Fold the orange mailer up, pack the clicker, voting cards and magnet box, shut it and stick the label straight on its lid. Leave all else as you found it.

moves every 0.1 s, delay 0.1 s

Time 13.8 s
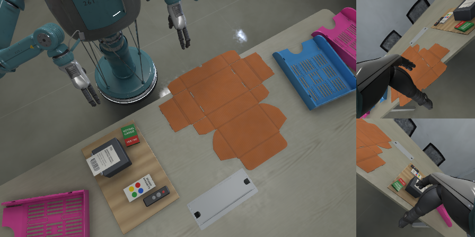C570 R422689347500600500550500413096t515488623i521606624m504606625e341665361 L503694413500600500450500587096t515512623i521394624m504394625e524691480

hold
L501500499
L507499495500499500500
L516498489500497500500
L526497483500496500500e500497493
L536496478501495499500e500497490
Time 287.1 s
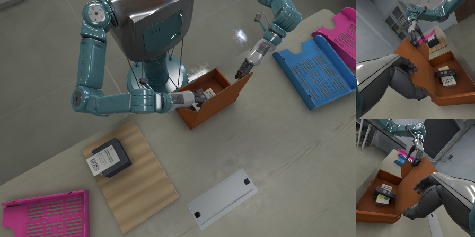C570 R509688331517596520597480516063t515508624i521586625m504586625e423685335 L570688371475597493553520582060t517489624i521414626m504414626e603678456

R493487477518501507500 L524487497514498513500t498504500
R496488476517502507500t500501500 L523488494514498513500
R501494476517502508500 L521494489514498513500
R506501477517502508500 L518501485514498513500
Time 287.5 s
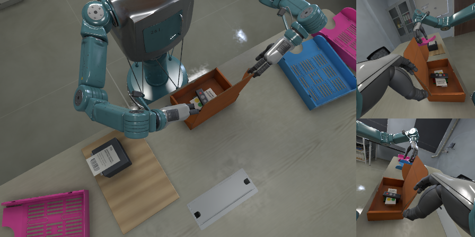C570 R506682323507589545599487509064t515507624i521586625m504586625e432678333 L579682371456589511548513587063t516492624i521414626m504414626e600673446

R510507478516502507500 L516507482513499512500
R511510480515502506500 L514510481512499511500
R512513487513502506500 L507513483511498510500
R514517495511501505500 L498517486510498508500
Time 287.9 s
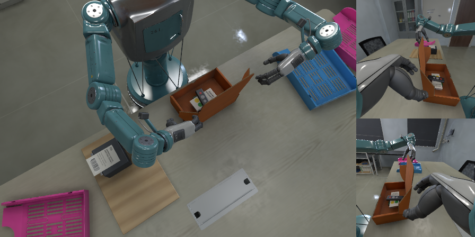C570 R510684315500576565600496505064t515507624i521586625m504586625e447671334 L585684364440575526545504589063t515492624i521414626m504414626e591667429

R515521505509501504500 L489522489508499506500
R516524514506501503500 L480524491505499504500
R516526519505501502500 L475525493504499503500
R517525521505501502500 L475525494504499503500
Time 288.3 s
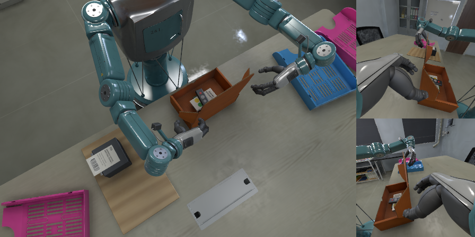C570 R516693319496567574600501504064t515507624i521586625m504586625e452676336 L578693360433567533543499590063t515492624i521414626m504414626e588673426

R512517515 L483518495
R505507506 L493507498501500501500
hold
R500500500501500500500 L500500500
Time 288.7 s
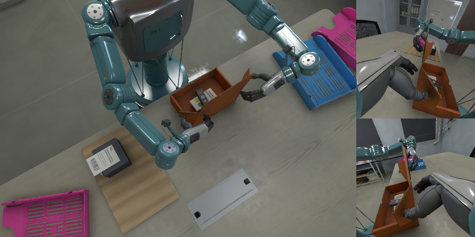C570 R520699324496564576600502503064t515507624i521586625m504586625e452681337 L572699358431564535543497590063t515492624i521414626m504414626e587677426

hold
hold
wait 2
R500500499
R499500498
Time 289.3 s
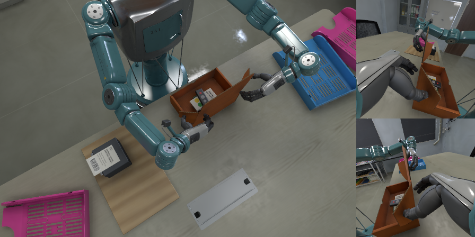C570 R520699324496564577600502503064t515507624i521586625m504586625e453681337 L572699358431564535543497590063t515492624i521414626m504414626e587677426

hold
hold
R503500507500506501500e481511498 L494500503500493500500e515511522
R505500515499512501500e467523498 L487500506500486500500
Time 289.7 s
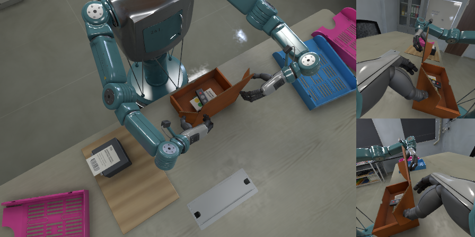C570 R520699324497564577600502502064t515507624i521586625m504586625e450682336 L572699358431564534542497591063t515492624i521414626m504414626e589679429

R504500521498513499500e463527501 L481500509499484499500
R504499523496512497500 L478499508496486497500
R501502522493509494500 L479501509492490495500
R498503521489506492500t502502500 L482502511488494493500
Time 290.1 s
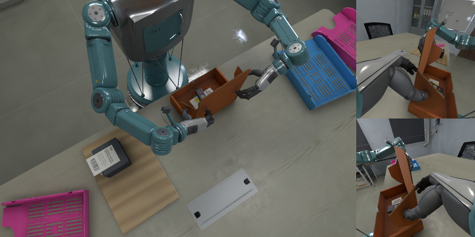C570 R522699332512568573599500484065t514506624i521586625m504586625e435692337 L564699361428568516522499598065t514494624i521414626m504414626e597686447

R494504519487503491500 L485504513486497492500
R491505517486501490500 L488506514485499491500t502497501
R490507515486500490500t502503501 L490506515485500491500
R491507515485499490500 L490506515485500491500t503497501
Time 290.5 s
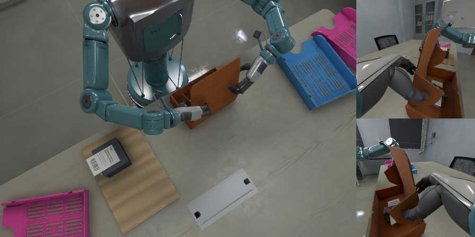C570 R520702339525578558597483482065t514506624i521586625m504586625e422698340 L559702366437578498519517597065t514494624i521414626m504414626e600690460

R491507515485499490500t502503501 L490507515485500490500t502499500
R490507515486500490500 L490507515485501490500t501496500i500502500m500502500
R490509514486500490500 L491509514486501491500t501494500i500504500
R490510513486499490500 L492510514486500491500
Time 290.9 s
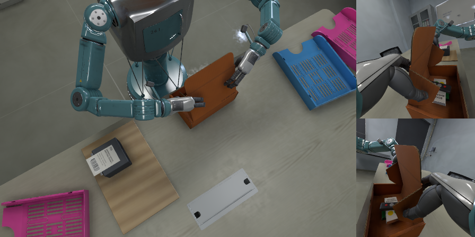C570 R516705344537584540593465488064t515507625i521587625m504586625e411702345 L555705371449584480523535591064t515493625i521414626m504415626e600692471

R490511512486499491500 L493511514486500490500t500494500i500505500m500502500e500500526
R490511510486500491500t501502499i501498500e475504513 L494512513486501490500e500499525
R493508507490500494500e482501509 L496508509491501493500t500497500
Ri501497500 Lt500499500i500504500
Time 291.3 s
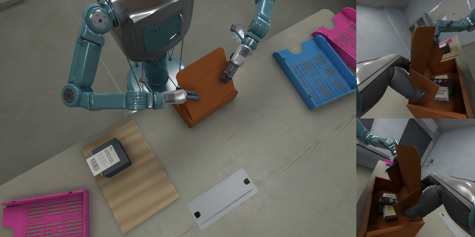C570 R512709348548585522587451497064t516508624i521588625m504586625e401704350 L553709376461585463530549582060t515490625i521414626m504417626e600692481

R500501500 Li500503500
Lt500500499
Ri499496500 Li500502500
Lm500499500
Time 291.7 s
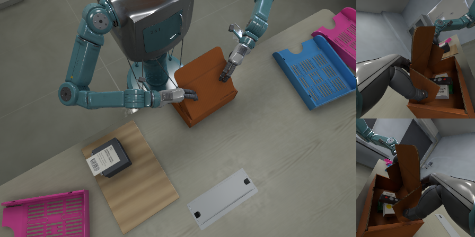C570 R512710349549585521587450498064t516507624i522588625m504586625e401704350 L553709377463585463530549581062t515492624i521414625m504417626e600692481

L500501500t500499501
Rt500502501i500496501
R499502502500499501500t500499501i500499501m500503500 L499502501
R493506508501497507500t499493501i500506501m500508500 L496506508506502498500
